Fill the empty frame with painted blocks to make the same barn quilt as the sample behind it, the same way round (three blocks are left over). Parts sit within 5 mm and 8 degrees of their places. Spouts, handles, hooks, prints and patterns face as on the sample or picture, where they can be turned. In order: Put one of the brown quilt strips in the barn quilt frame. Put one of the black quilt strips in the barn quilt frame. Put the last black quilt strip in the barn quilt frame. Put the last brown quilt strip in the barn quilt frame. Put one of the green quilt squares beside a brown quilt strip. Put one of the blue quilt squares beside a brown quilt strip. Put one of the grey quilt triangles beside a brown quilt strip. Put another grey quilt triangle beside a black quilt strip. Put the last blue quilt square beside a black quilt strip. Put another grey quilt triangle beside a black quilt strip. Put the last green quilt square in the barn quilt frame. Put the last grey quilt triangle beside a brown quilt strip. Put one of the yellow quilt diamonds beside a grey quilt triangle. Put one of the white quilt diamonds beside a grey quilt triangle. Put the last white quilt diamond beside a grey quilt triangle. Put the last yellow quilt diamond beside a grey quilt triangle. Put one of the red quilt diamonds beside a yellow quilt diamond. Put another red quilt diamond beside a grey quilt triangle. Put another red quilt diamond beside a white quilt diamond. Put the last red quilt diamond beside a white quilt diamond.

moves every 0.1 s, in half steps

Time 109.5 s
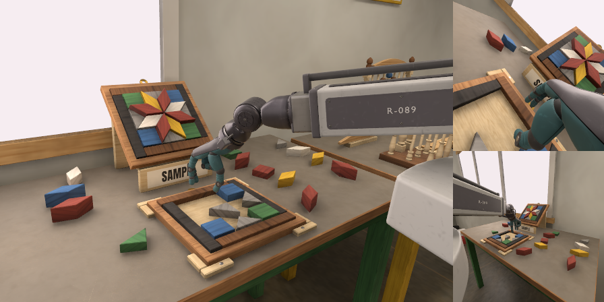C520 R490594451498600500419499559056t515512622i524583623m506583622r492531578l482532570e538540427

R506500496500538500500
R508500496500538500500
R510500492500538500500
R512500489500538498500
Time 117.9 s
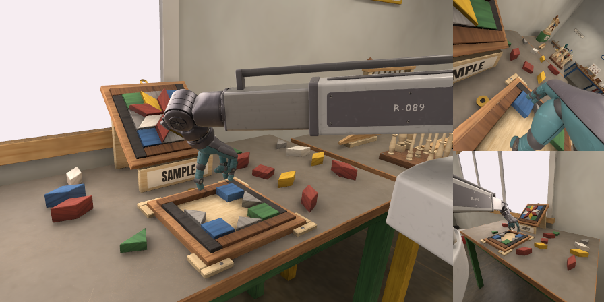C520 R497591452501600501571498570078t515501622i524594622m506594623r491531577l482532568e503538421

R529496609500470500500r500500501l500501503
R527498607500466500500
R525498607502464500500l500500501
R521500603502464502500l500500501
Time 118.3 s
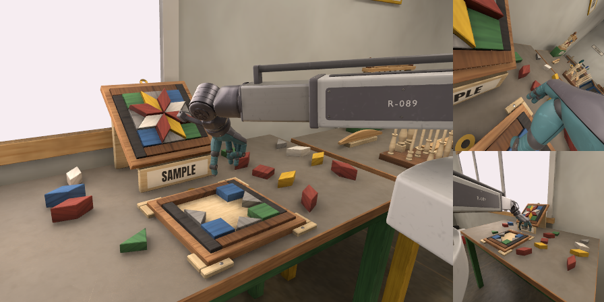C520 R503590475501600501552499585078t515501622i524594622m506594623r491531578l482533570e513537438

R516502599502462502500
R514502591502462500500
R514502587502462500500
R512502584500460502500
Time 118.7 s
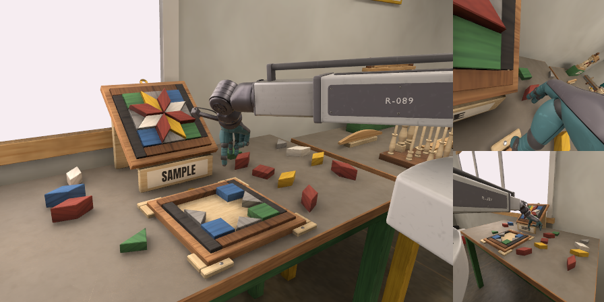C520 R506591495501600501526499596078t515501622i524594622m506594623r491531579l482532570e523537453

R510502580500460502500
R507502578502462502500
R505502576502462500500
R505504572500462500500
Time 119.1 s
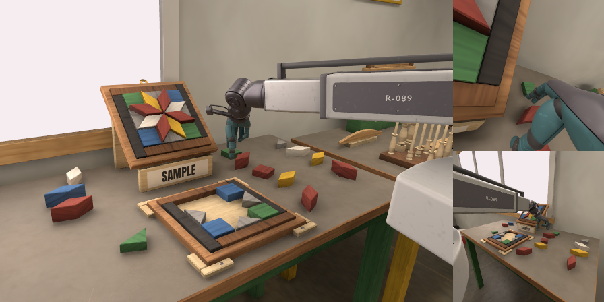C520 R508591512501600501497499600078t515501622i524594622m506594623r491531579l482532570e531538467

R505504568500462502500
R503504568500460502500
R503504566500462502500
R501504564502462502500
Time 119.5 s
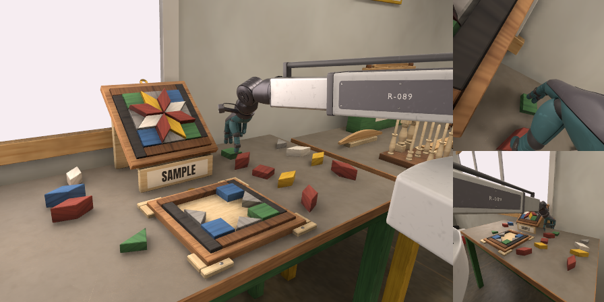C520 R509592526501600500469500595078t515501622i524594622m506594623r491531579l482532570e537539482

R501504564502462500500
R503510560500464500500
R502516552500466500500
R500520542500474502500
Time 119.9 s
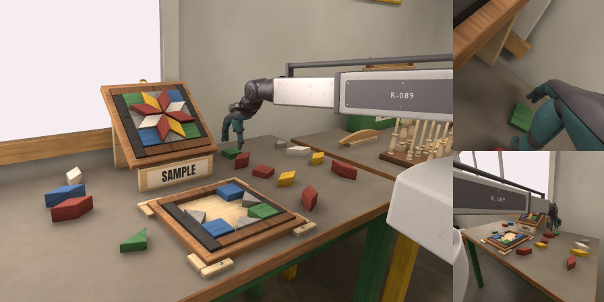C520 R509595539501600501444500583078t515501622i524594622m506594623r491531579l482532570e541541497

R501520532500480502500
R501512516
R502504506
R502500500500500500500
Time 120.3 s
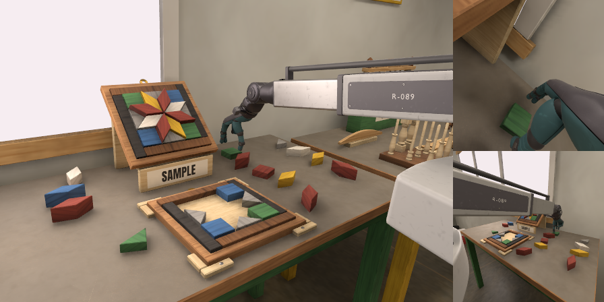C520 R509598543501600501437500577078t515501622i524594622m506594623r491531579l482532570e543543503

hold
R500502502t500502500i500498500m500498500
R500514502t500505500i500495501m500495500
R502528500t500508500i500492501m500492500
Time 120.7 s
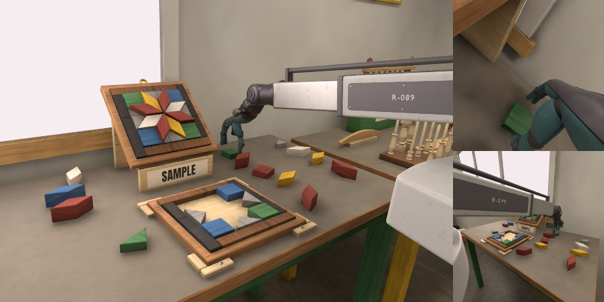C520 R509600543501600501437500577072t515504622i524590623m506591623r491531579l482532570e543544503

R502528500t500510500i500490501m500490500
R502520502t500509500i500489500m500489500
R502512502t499507500i500497500m500495500
Rt499506500i500498500m500495500
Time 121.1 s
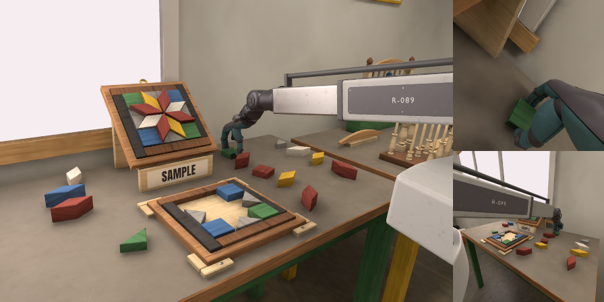C520 R509604543501600501437500577052t515514622i524581623m506581623r491531579l482532570e543549503

Rt500496500m500498500
Rt501501499i500496500m500495499r500499497l501499499
Rt501508499i500494500m500493499r500499496l501499496
Rt500512498i499494499m500493498r500499496l502499496
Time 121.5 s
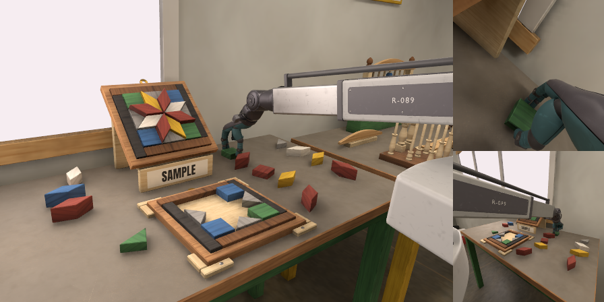C520 R509604543501600501437500577051t516513622i524578623m506578623r491531576l482531567e543549503

Rt500514498i499491499m500490498r500499496l502500496
Rt500515497i499490499m500489498r500499496l502500496
Rr500499496l501499496
Rm500490498r500499496l501499496
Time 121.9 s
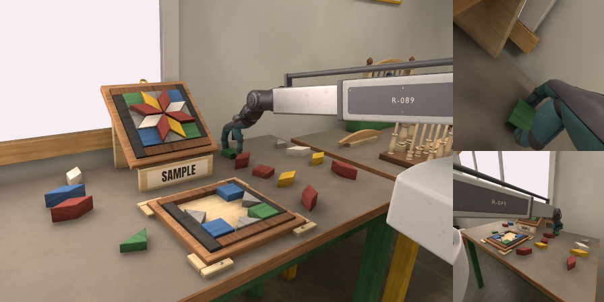C520 R509604543501600501437500577049t516514622i523578623m506578623r492529572l484531562e543549503

R500496500r500499496l500499496
R502476498r500499496
R504452492r500499496l500500498
R507434474i500491499r500500496
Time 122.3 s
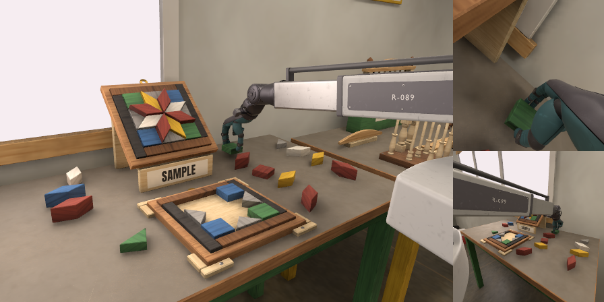C520 R509597541501600501437500577049t516514622i523578623m506578623r492528568l483530558e543544501

R508426452
R509430430r500500497l500501499
R508438418500502500500
R506448408
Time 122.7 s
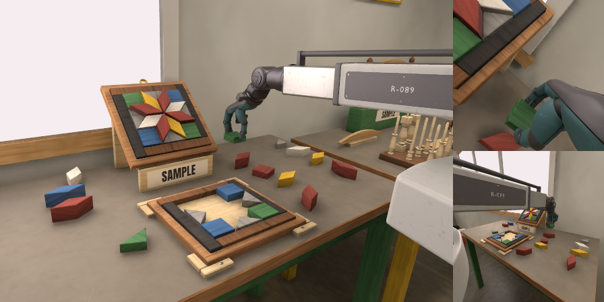C520 R511582525500600501438499578049t516514622i524577623m506578623r492528565l483531556e546531487

R504460402r500501497
R498466400
R493472396498502500500
R487480396
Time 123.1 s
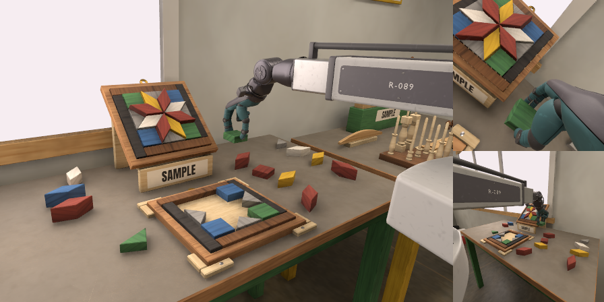C520 R510575502500600501438499579049t516514622i524577623m506578623r492529564l483531556e547524466

R481486397
R476496399
R472504399498502498500
R468510401
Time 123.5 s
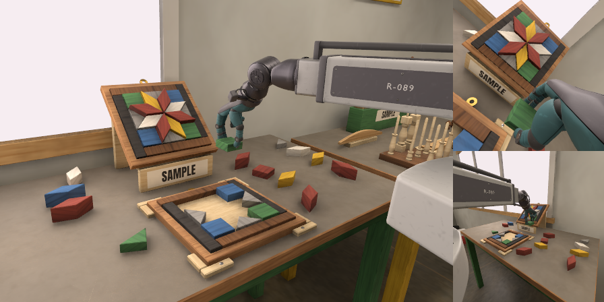C520 R504574479501600501439500580049t516514622i524577623m506578623r492529564l483531556e544523446

R464516403
R458524406
R454530412500502502500
R450538416
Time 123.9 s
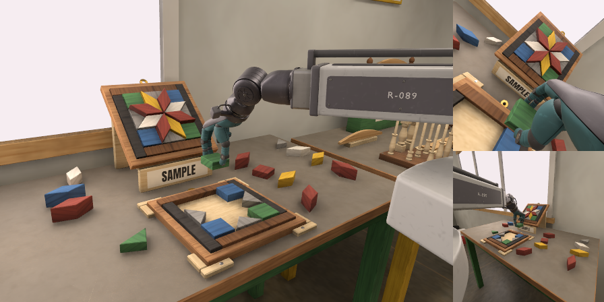C520 R494580458501600502440499580049t516514622i524577623m506578623r492529564l483531556e537527428

R448540418498502500500
R449542426
R453542436
R462538450
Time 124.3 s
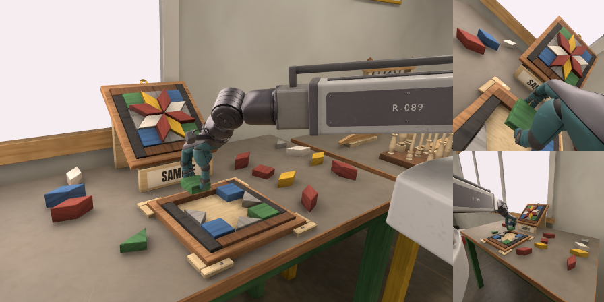C520 R483590442501600502441499581049t516514622i524577623m506578623r492529564l483531556e527535415

R473530467
R487516485
R496504496
hold
hold
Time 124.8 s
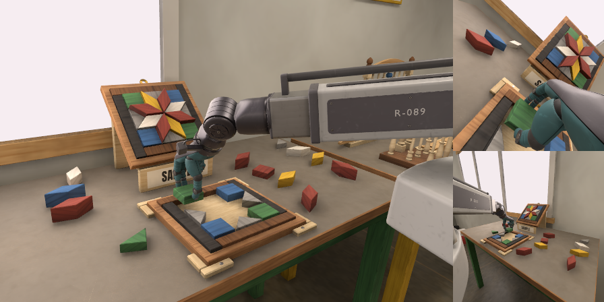C520 R480593439501600501441500581049t516514622i524577623m506578623r492529564l483531556e523538411

hold
hold
R500506504500504498500
R500514504500506498500
R500518504
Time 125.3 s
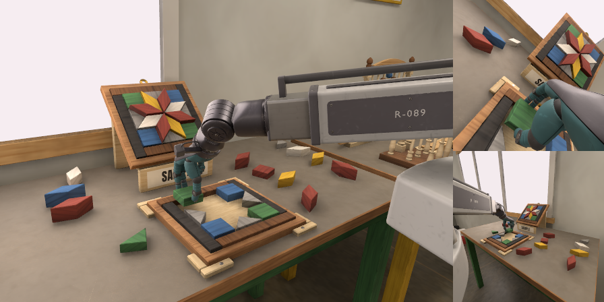C520 R480595439502600501443500582049t516514622i524577623m506578623r492529564l483531556e522539411

R500520502
R502520502
R502516502
R500508504
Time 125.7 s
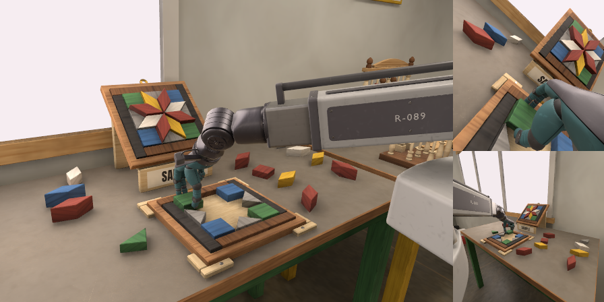C520 R480599439502600501443500582049t516514622i524577623m506578623r492529564l483531556e522543411

hold
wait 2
R500500502t500507499i499496500m500495499r500500499
R496502500t500501500i500501500m500501500r500500501l501500500
R496502500t500499500r499500500l499500500
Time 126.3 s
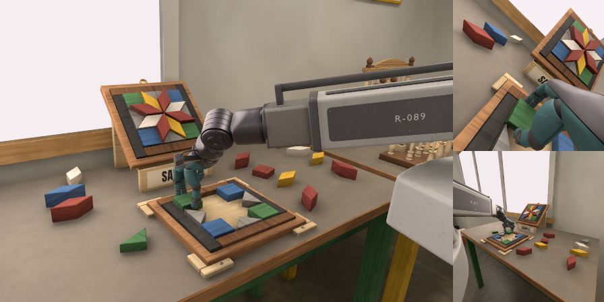C520 R479599439502600501443500582051t516513622i524579623m506579623r492529564l483531556e521543411

R496500502r500500499l499500500
Rt500499500i500501500m500501500r500500499l500500501
Rt500499500l501500500
R500498502t500495500i500505500m500505500r500500501l501500501
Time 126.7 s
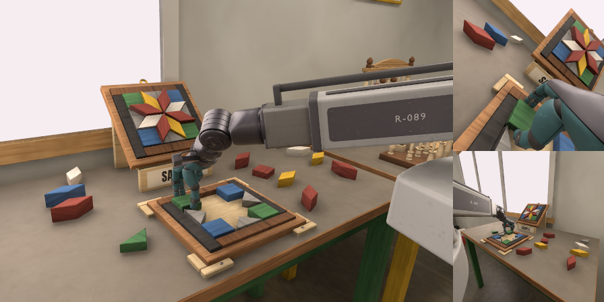C520 R479599439502600501443500582054t515511622i524580623m506580623r492529564l482531556e521543411

R500492502t500493499i500509500m500509500r500501507l500500506
R504476506500504500500r500501506l500500507
R509462514500506500500t500499500l500501509
R517468529498514500500r499501503l500500504
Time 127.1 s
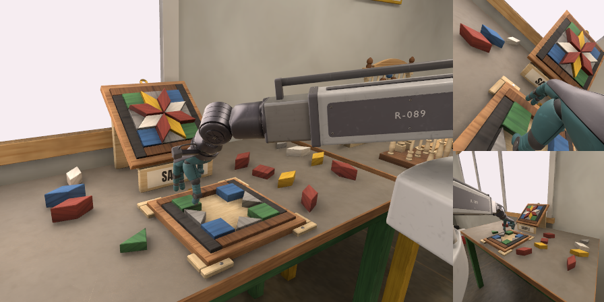C520 R480594440502600501445500583069t515505622i524589623m506589623r492530570l482531563e521539412

R526482545498522498500r499501503l500500505
R537490558498530498500r499501503l500500505
R543494568498534498500r500501503l500501505
R545496572498536500500r500501503l501501502
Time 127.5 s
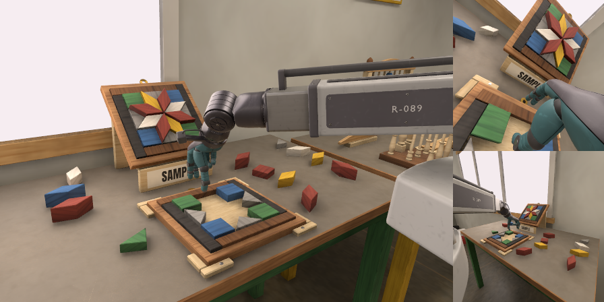C520 R487592452503600499463502593068t515506622i524589623m506589623r491531575l482531568e523537419

R545496576498538500500r500500502l501501502
R547496576498540498500
R547496576498540498500r500500501
R545496576498538500500l500501501
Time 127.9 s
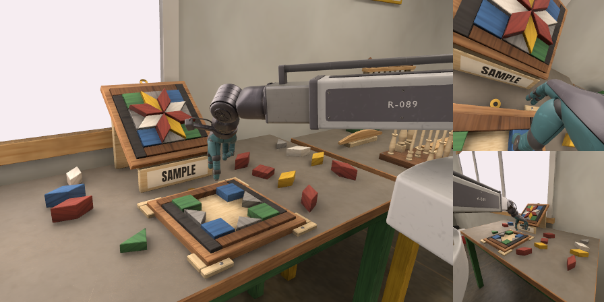C520 R497591468502600496492504600068t515506622i524589623m506589623r491532578l482532570e525536431

R547498576498538500500
R547498574498538500500
R545498574498538500500
R545498576498538500500
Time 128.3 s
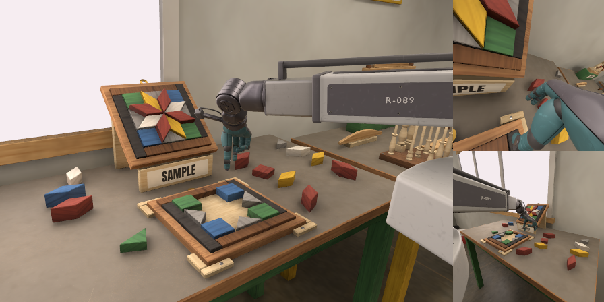C520 R507590484499600494521506598068t515506622i524589623m506589623r491532578l482532570e527535445

R547500576498538500500
R547500574498538500500
R547500574498540500500
R547500576498540500500
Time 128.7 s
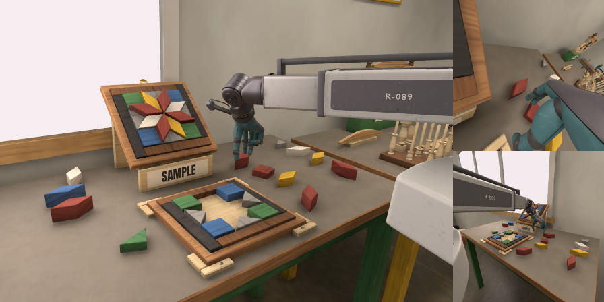C520 R516590498497600492545508589068t515506622i524589623m506589623r491532578l482532570e528535461

R547500576498538500500
R547500574498538502500
R547502574498538502500
R547502574498538502500
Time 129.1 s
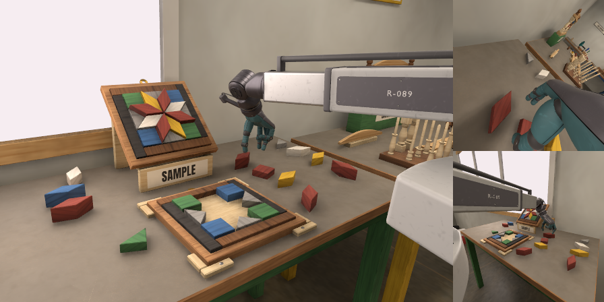C520 R528590516492599492571511569068t515506622i524589623m506589623r491532578l482532570e531535480

R547502574500538502500
R547502574500538502500
R547502574498538502500
R547502574498538502500
